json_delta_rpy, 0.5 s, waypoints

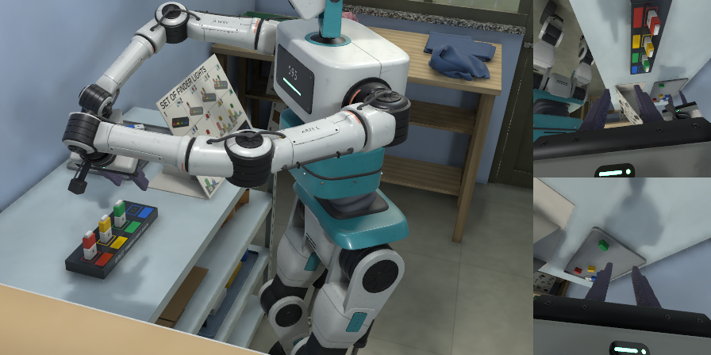R 542 -393 122, -4 -62 -78, 100 -7 0, 41. L 521 14 234, -38 -53 -76, 81 -58 0, 50. Base. Camera 708 1246 962, -33 -80 -50, -93 35 4

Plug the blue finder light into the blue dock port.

{"right": {"position": {"x": -31.3, "y": -123.6, "z": 1.0}, "rotation": {"roll": 16.1, "pitch": -1.2, "yaw": -31.3}}, "left": {"position": {"x": 0.6, "y": -0.3, "z": -16.7}, "rotation": {"roll": -0.1, "pitch": -0.1, "yaw": 0.6}}, "base": {"forward": -0.2, "left": 0.0, "turn_left": 0.0}}
